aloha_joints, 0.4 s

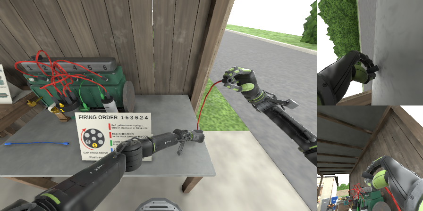R joints 44 62 -38 83 13 66 118, 471 -266 484, -13 99 5, 50 2 87, 14, tips 15 31 124, 24 60 125, 6 61 125, -10 43 56, -22 42 51. L joints 54 -17 -90 36 -89 11 86, 523 -267 29, 69 -28 -67, 34 94 -4, 16, tips 16 -30 125, 24 -63 125, 7 -60 126, -10 -41 61, -21 -40 55. Torso joints 401. Base. Head 0 41. Camera 107 -4 678, 75 0 -66, 0 -100 0
[0.934, -0.296, -1.576, 0.636, -1.558, 0.199, 1.505, 0.17, 0.016, -0.030, 0.125, 0.024, -0.063, 0.125, 0.007, -0.060, 0.126, -0.010, -0.041, 0.061, -0.021, -0.040, 0.055, 0.767, 1.076, -0.662, 1.450, 0.225, 1.152, 2.066, 0.15, 0.015, 0.031, 0.124, 0.024, 0.060, 0.125, 0.006, 0.061, 0.125, -0.010, 0.043, 0.056, -0.022, 0.042, 0.051, 0.401, 0.000, 0.000, 0.000, 0.000, 0.720]

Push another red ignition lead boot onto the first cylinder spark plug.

[0.934, -0.296, -1.577, 0.636, -1.558, 0.199, 1.506, 0.31, 0.015, -0.025, 0.124, 0.024, -0.069, 0.125, 0.007, -0.069, 0.126, -0.010, -0.040, 0.063, -0.021, -0.040, 0.057, 0.767, 1.076, -0.662, 1.450, 0.225, 1.152, 2.066, 0.00, 0.018, 0.053, 0.117, 0.022, 0.047, 0.121, 0.006, 0.053, 0.121, -0.011, 0.043, 0.056, -0.022, 0.041, 0.051, 0.401, 0.000, 0.000, 0.000, 0.000, 0.721]
